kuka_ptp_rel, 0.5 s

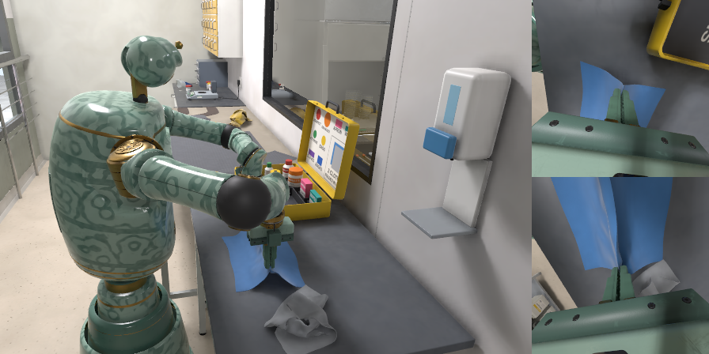R joints 113 59 -120 129 -122 84 -44, 387 -251 73, 1 0 -100, 100 0 1, 3. L joints 83 13 -86 107 113 -117 42, 394 -6 72, 0 0 -100, 100 0 0, 2. Torso joints 275. Base. Camera 145 -1063 663, 25 89 -38, 97 -26 3

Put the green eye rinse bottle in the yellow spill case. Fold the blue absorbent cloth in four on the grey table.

R: PTP_REL {A1 6.36, A2 1.34, A3 2.73, A4 1.49, A5 5.09, A6 6.12, A7 -4.02}
R: GRIP(0.0)
L: PTP_REL {A1 6.50, A2 -0.19, A3 1.82, A4 1.22, A5 8.55, A6 -2.33, A7 3.02}
L: GRIP(0.0)
SET_torso({t1 1.1})
